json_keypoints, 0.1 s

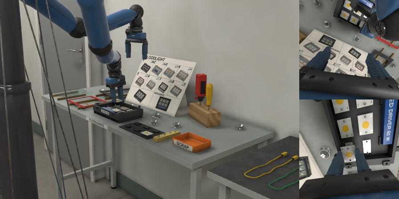R 550 50 68, 9 -2 -100, -96 26 -9, 33. L 624 -22 292, 0 0 -100, 0 100 0, 94. Base. Camera -870 -1159 557, 79 56 -26, 58 -82 0
{"right": {"points": [539.2, 52.1, 187.8, 575.0, 42.9, 70.7, 524.3, 56.5, 65.9]}, "left": {"points": [624.3, -21.9, 412.3, 624.3, 35.1, 292.3, 624.3, -78.9, 292.3]}, "base": [0.0, 0.0, 0.000]}

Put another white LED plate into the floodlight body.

{"right": {"points": [537.4, 53.3, 182.4, 569.5, 44.4, 65.0, 527.4, 55.7, 60.8]}, "left": {"points": [624.3, -21.5, 412.2, 624.3, 35.5, 292.2, 624.3, -78.5, 292.2]}, "base": [0.1, 0.0, 0.000]}
